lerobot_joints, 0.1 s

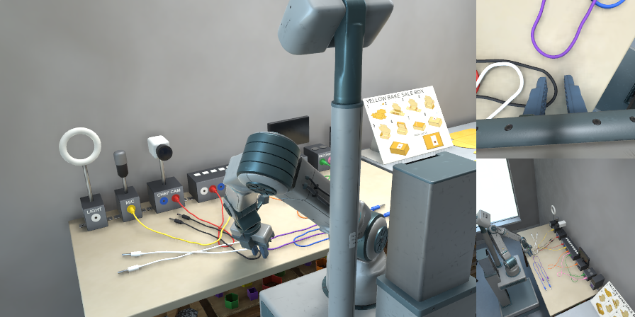R joints -113 46 -80 144 40 34 58, 313 138 15, 23 -34 -91, -83 -55 -1, 23. Torso joints 420. Base. Camera -633 593 703, 86 -37 -35, -41 -91 -6
{"j1.pos": -113.2, "j2.pos": 46.1, "j3.pos": -80.3, "j4.pos": 144.2, "j5.pos": 40.2, "j6.pos": 33.7, "j7.pos": 58.0, "grip.pos": 21, "t1.pos": 419.7, "forward.pos": 0.0, "left.pos": 0.0, "turn_left.pos": 0.0}

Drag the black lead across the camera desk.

{"j1.pos": -113.0, "j2.pos": 46.0, "j3.pos": -80.0, "j4.pos": 144.2, "j5.pos": 40.4, "j6.pos": 33.6, "j7.pos": 57.8, "grip.pos": 0, "t1.pos": 419.5, "forward.pos": 0.0, "left.pos": 0.0, "turn_left.pos": 0.0}
